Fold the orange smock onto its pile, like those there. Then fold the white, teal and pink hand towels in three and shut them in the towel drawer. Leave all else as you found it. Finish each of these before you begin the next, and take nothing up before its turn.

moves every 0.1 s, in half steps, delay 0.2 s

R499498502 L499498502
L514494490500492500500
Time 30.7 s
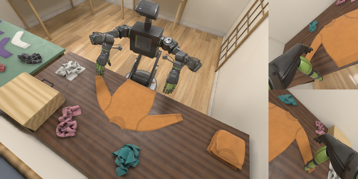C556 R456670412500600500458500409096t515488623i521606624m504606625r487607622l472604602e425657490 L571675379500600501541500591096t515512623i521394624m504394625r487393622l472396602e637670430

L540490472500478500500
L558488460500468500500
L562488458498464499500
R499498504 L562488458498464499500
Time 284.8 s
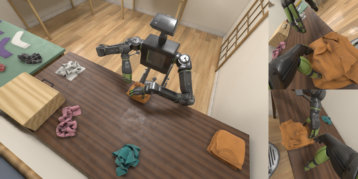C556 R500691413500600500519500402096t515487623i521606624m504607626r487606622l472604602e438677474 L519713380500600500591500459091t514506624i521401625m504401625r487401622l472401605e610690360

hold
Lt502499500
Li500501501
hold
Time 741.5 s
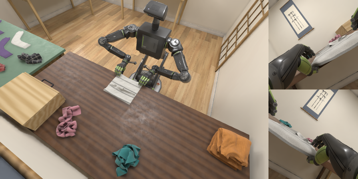C556 R478719441470558424479418446047t515515625i521577626m504577625r487578622l472580609e433687523 L528718414450558435535582546043t515481624i521423626m504423625r488423622l472421609e619688413

R504492505 L503494502
R504492505t499500500 L503494502
R504492505t500498501e498492496 L502492504
R504492505 L502492504
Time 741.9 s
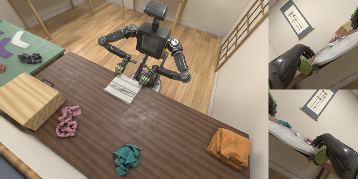C556 R479718441470558424479418446043t515519624i521577626m504577625r487578622l472580609e433687523 L528717415450558435535582546045t515483625i521423626m504423625r488423622l472421609e619688413

R504492505 L500494503
R502490504 L502494501
R500488503 L500492503
R502490501 L500492503
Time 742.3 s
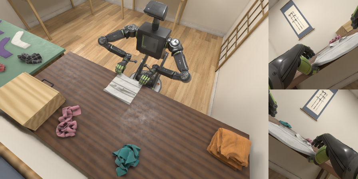C556 R480716442470558424479418446045t515517625i521577626m504577625r487578622l472580609e433686523 L528716415450558435535582546045t515483625i521423626m504423625r488423622l472421609e619687413

R501492498 L500494500
R498494496 L498496496
R496496492 L497496493
R496496492 L496496495
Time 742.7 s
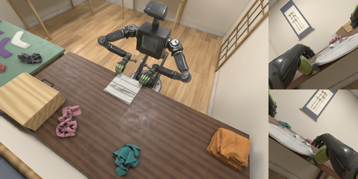C556 R479715442470558424479418446045t515517625i521577626m504577625r487578622l472580609e432685523 L528715415450558435535582546045t515483625i521423626m504423625r488423622l472421609e619687412

hold
R500498500
L502498501
hold
Rt501501500i500494500m500495500r501495500l500494500 Lt500494500i500505500m500505500r500505500l500505500
R500500503 L502500501
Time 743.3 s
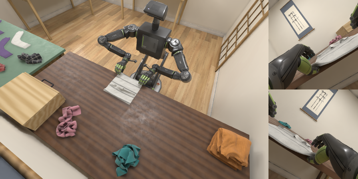C556 R479714441470558424479418446045t515517625i521577626m504577625r487578622l472580609e432685523 L528715414450558435535582546045t515483625i521423626m504423625r488423622l472421609e620686412

R502500504i500494500m500495500r500495500l500494500 L503502502i500506500r500505500l500505500
R502502504i500494500m500495500r500495500l500495500 L503502502t500501500i500506500m500505500r500505500l500505500
R502502504i500494500m500495500r500495500l500495500 L502500504i500506500r500505500l500505500
R502500504i500494500m500495500r500495500l500495500 L502500504i500506500m500505501r500505500l500505500
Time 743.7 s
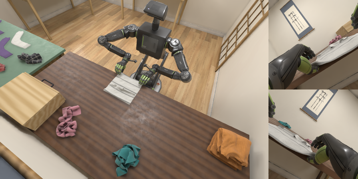C556 R479715441470558424479418446038t515517625i521570626m504571625r487572622l472573609e432685523 L528715415450558435535582546035t515479625i521430626m504429625r488428622l472427609e620687413

R502500504i500494500m500495500r500495500l500495500 L504500505i500506500m500505500r500506500l500505500
R502500504i500494500m500495500r500495500l500495500 L505502503i500506500m500505500r500505500l500505500
R502500504i500494500m500495500r500495500l500495500 L503502502i500506500m500506500r500506500l501505500
R502500504i500494500m500495500r500495500l500495500 L502502504i500506500m500505500r500506500l501505500
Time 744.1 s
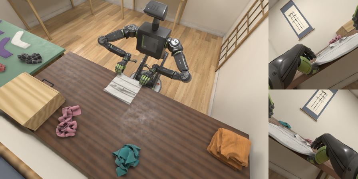C556 R479715442470558424479418446031t515518625i521562626m504565625r488566622l472566609e432686523 L529716415450558435535582546031t515481625i521437626m504435625r488435622l472433609e620687413

R502502504i500494500m500495500r500495500l500495500 L502500504i500506500m500505500r500506500l500505500
R502502504i500493500m500495500r500495500l500495500 L502500504i500506500m500506500r500506500l500505500e497496498
R502500504i500493500m500495500r500495500l500495500 L503500502i500506500m500505500r500506500l500505500
R502500504i500493499m500495500r500495500l500495500 L502502504i500507500m500506500r500506500l500505500
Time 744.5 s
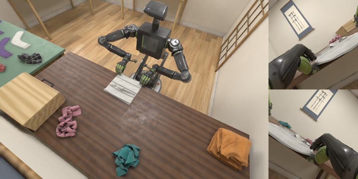C556 R479716443470558424479418446025t516518625i521556626m504560625r488560622l472561609e432686523 L529716416450558435535582546025t515481625i521443626m504440625r488441622l472438609e620688413

R502502504i500493499m500495500r500494500l501495500 L504502505i500507499m500506500r500506500l500505500
R502502504m500495500r500494500l501495500 Li500506498m500506499r500506500l500505500
R502500504m500494500r500494500l500495500 L503500502m500506500r500505499l500505500
Rm500494499r500494500l500495500 Lt500492499i500501500m500501499l500506500
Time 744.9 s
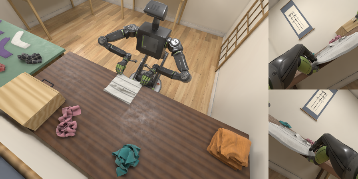C556 R480716443470558424479418446018t516518625i521548625m504554626r488554622l472555609e433687524 L530717416450558435535582546018t515482625i521451625m504447626r488449622l472445609e620688413

Rt500515498i499499500m500498499 Lt502475495i499508497m501504498
Rt502532492i498490496m500495497 Lt504460486i498516492m501508495r500501500
Rt499511499i500500501m500499500 Lt505457480i497522488m501511494
Rt499504501 Lt504463481i497521488m501511495
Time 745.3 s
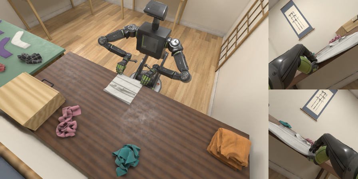C556 R480717444470558424479418446001t516530623i520545624m504548624r488547622l472549609e433687524 L530717416450558435535582546000t516468623i521455624m505453624r488453621l472451609e620688413

Rt501511497i501493497m500498499
Rt503528489i498484493m501493496 Lt505466483m501511495
Rt505539479i497477488m501489494 Lt506466482
Lm502511494
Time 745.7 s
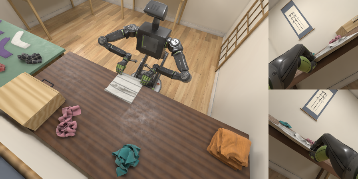C556 R480716444470558424479418446000t516536623i522547625m504546624r488547622l472549609e433687524 L530717417450557435535582546000t515462622i521454624m503454624r488453621l472451609e620688413

Rt505537480 Lm501512493
Rt505538479m500490494 Lt505466482
R499500502
R497496500503500500500 L501498498501500498500
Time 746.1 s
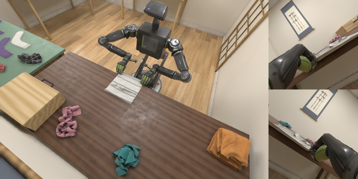C556 R480716444470558424479418446000t515537623i521547624m505545624r488547622l472549609e433687524 L530717417450557435535582546000t515462622i521453625m504453625r488453621l472451609e620688413

R496484495507500497500i497477487 L499486494506500495500
R494468491511500495500e491466499 L494470491511500491500t505466481
R494460488513500495500 L494462488513500492500
R492460487516498494500 L493462485514500490500
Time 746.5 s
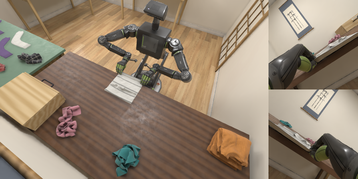C556 R479714443471561426478421444000t516538623i521547625m505545624r488547622l472549609e432685524 L529715416452561437537579548000t515461622i521452625m504454625r488453621l472451609e620687413

R490462483519498494500 L490464483514502488500
R490464480520498492500 L490464480515502486500e509448491
R487468476521498491500 L487466476518502486500e510446493
R486470475523498492500 L486470475520502485500e508450496
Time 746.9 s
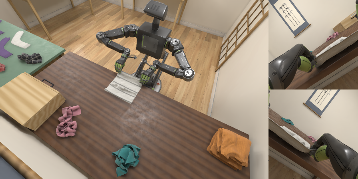C556 R478707440475571434475430434000t516538623i521548625m505545624r488547622l472549609e430676524 L527708413457571444544571556000t515461622i521452625m504454625r488453621l472451609e622679411

R484474474523498492500 L486474475519502484500e505452496
R486478475523498492500 L487478476519502484500e502456497
R486482475523498492500 L486482475519502484500
R486482475523498492500 L487484473519502484500
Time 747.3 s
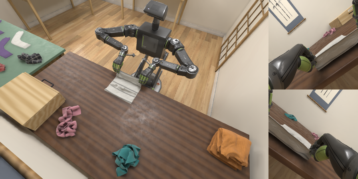C556 R474701434481584449471445421000t516539623i521548625m505545624r488547622l472549609e429664524 L524702407466584457553555565000t515460622i521452625m504454625r488453621l472451609e623665410

R486484475523498492500 L487484473519502484500
R486486475523498492500e507462487 L486484475519502484500
R485490477522498494500 L486488478518502486500e488468499
R486492478522498494500 L487492476518502486500
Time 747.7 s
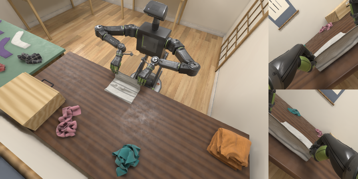C556 R471698428487592464470462413000t516539623i521548625m505545624r488547622l472549609e430656522 L521699401476592470559538571000t515460622i521452625m504454625r488453621l472451609e621659410

R486494478520498492500 L487494476518502486500
R486496475520500492500 L487498476518502486500
R486496475522500494500 L487496476515500486500
R486496478522498494500 L487496476515500486500
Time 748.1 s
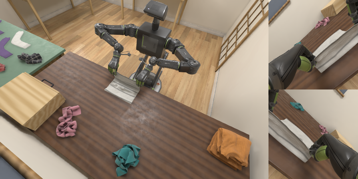C556 R469698424493597479469478408000t516539623i521548625m505546625r488547622l472549609e432652518 L518698397485598484563522574000t515460622i522452625m504454625r488453621l472451609e617654409

R486498478519498494500 L487498476516502484500
R486500478519498494500 L487500476516502484500
R486504475522498494500 L487504473516500484500
R486506475522500494500 L487506473516500484500
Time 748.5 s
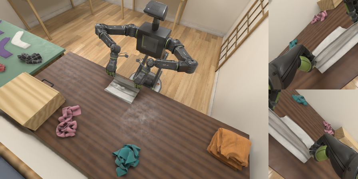C556 R466697419498600492469492405000t516539623i521548625m505546625r488547622l472549609e434649513 L516698392495600494566508575000t515460622i522452625m504454625r488453621l472451609e613652409

R486510475521500495500 L487510476515502486500
R485512477521498495500 L487512476515502486500
R485512477521498495500 L486512475516502484500
R486512475521498495500 L486512475516502484500
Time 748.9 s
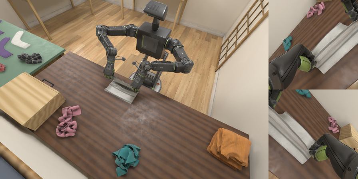C556 R463700414504599510471511405000t516539623i521548625m505546625r488547622l472549609e439649503 L512701387507599508566490574000t515460622i522452625m504454625r488453621l472451609e602651408

R486514475521498495500 L487514473516502484500
R485514477519500494500 L487516473515500486500
R485516477519500494500 L489518475515500486500
R486520475518498496500 L487520476512502487500
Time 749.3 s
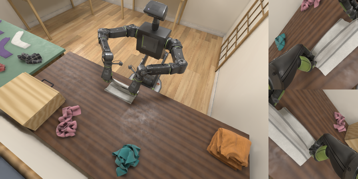C556 R460702409507597524472525407000t516539623i521548625m505546625r488547622l472549609e443650496 L510703382517597519565475572000t515460622i522452625m504454625r488453621l472451609e594652409

R486520475518498496500 L486522475512502487500
R486520475517498497500 L487522473512502487500
R485522477517498497500 L487522473511502488500
R486520478515498496500 L489520477510502490500
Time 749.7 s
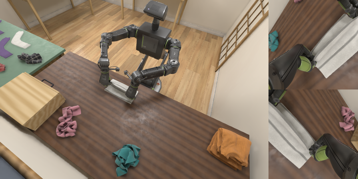C556 R458707404512592537475539411000t516539622i521548625m505546625r488547622l472549609e451654485 L507708377526592529563461567000t515460622i522452625m504454625r488453621l472451609e581655411

R491512489 L495512489507502493500
R497502500503500500500 L501502498
hold
L504498501
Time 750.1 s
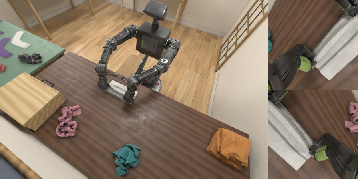C556 R455711400513588545477547415000t516539622i521548625m505546625r488547622l472549609e463658474 L505711373532588535561452563000t515460622i522452625m504454625r488453621l472451609e566659417

hold
R499498502
hold
hold
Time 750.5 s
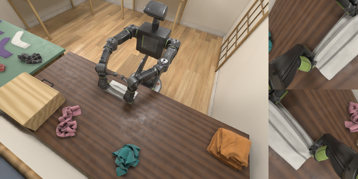C556 R456710400513588546477547415000t516539622i521548625m505546625r488547622l472549609e464658474 L505711373532588535561453563000t515460622i522452625m504454625r488453621l472451609e565659417

hold
R499498502495500504500t504534481i497477487 L503496500495498504500t505469483i496523487
R500496500489500505500t503524489i498488494m499499497r499507501l498507501 L501496498491498506500t503480491i498512494m501501498r499492501l498493501
R501496498487500505500t500499499i500510500m499519502r499521502l498519502 L501496498490500507500t501504501i499490501m500488500r499482502l498482502
R500496497487500505500t499478502i500525501m499529501r499530501l500527500 L498496499490500510500t500523503i500474501m500471501r499471502l499475501e531494488
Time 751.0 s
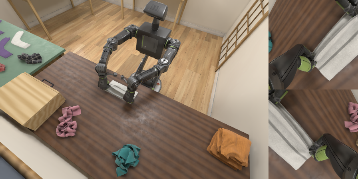C556 R455710400513589544477546414000t516539622i521548625m505546625r488547622l472549609e463658475 L504711373532589534561454564000t515459622i522452625m504454625r488453621l472451609e566659416

R500496497488500503500t499473502i500524500m500527501r500520499l502522499e482492514 L498496499490500510500t500527503i499473499m500471501r500479500l501480499
R502496497488500503500t500475502i500523499m500517499r501508498 L498496499490500510500t500524502i499478499r501490498
R502496497486500502500t500490500i500510499r501504498l501506499 L497496500490500510500t500509500i500492499r501495498l502492498
R502496497486500502500t500499500i500503500m500502500 L498496499491500509500i500499500m500498500
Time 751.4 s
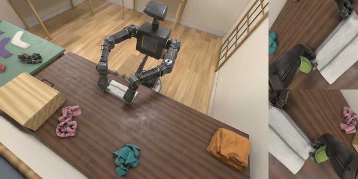C556 R455710398509593536475537411029t515525624i521568626m504571626r486573623l472574610e457656479 L504711372526593527564463567029t515475624i521431626m504431626r486428623l471428611e573657413

R501496498488500503500 L497496500491500509500t500499500l501496500
R501498498488500503500 L498496499490498510500
R500498497488500503500 L498498499490498510500
R502498497488500503500 L498498499491500509500
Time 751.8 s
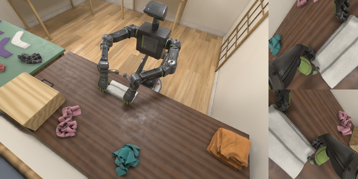C556 R455710397507596526474527407046t515516624i521577625m504577625r487577621l472579609e452656484 L502711371519596519566473570046t515484624i521423625m504423625r487423621l472420609e580657411

R502496497488500503500 L496498499491500509500
R502496497488500503500 L496498499491500509500
R500498497487500505500 L498498499490500507500
R501498498488500503500 L500496500491500509500
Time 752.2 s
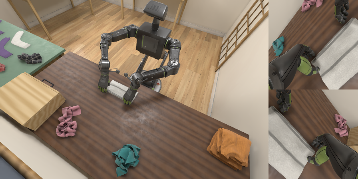C556 R455710396505598518474519405045t515517624i521577625m504577625r487577621l472579609e450656486 L501711370513598514567481572046t515484624i521423625m504423625r487423621l473420609e583657410

L500496500494500505500
R502498501
hold
hold
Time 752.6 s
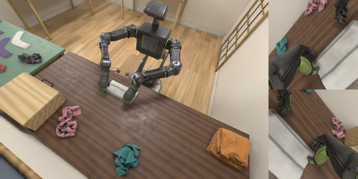C556 R455710395502599510473510404045t515517624i521577625m504577625r487577621l472579609e447656489 L501711369508599507568490573046t515484624i521423625m504423625r487423621l473420609e586657409

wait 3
L502498504
hold
hold
L500496503
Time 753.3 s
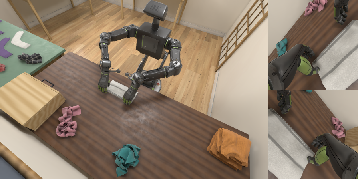C556 R455710394502599510473511404045t515517624i521577625m504577625r487577621l472579609e447656489 L501711370508599507568489573046t515484624i521423625m504423625r487423621l473420609e587657409

hold
R502498501493500503500 L499498502497500505500
R501500498485500504500 L498500499490500510500
R500500497481500506500 L498500496485500514500e522498496
R498500496479500505500 L498500496484502516500
R498500496479500505500e487498518 L496500495486502517500
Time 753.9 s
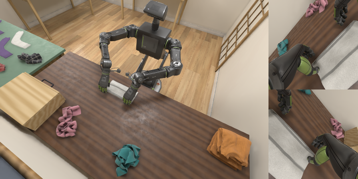C556 R455710394500600503473503404045t515517624i521577625m504577625r487577621l472579609e445656491 L500711369503600503568496573046t515484624i521423625m504423625r487423621l473420609e590657409

R498502496479500505500 L496502495486500517500
R497500493479500505500 L496502495485500514500
R497502493479500505500 L495502494485500514500
R496500492482500504500 L493500493486500512500
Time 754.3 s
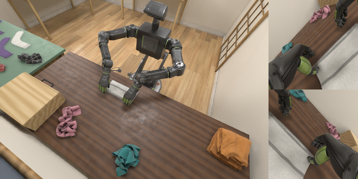C556 R454711392496599488474487404045t515517624i521577625m504577625r487577621l472579609e442657495 L499711367491599491568513572046t515484624i521423625m504423625r487423621l473420609e595659408

R496498492482500504500 L494498491486500512500
R499492492484500506500 L496492492489500512500
R499488494488500503500 L496486495490500510500
R498482496490500503500 L498482496493500507500
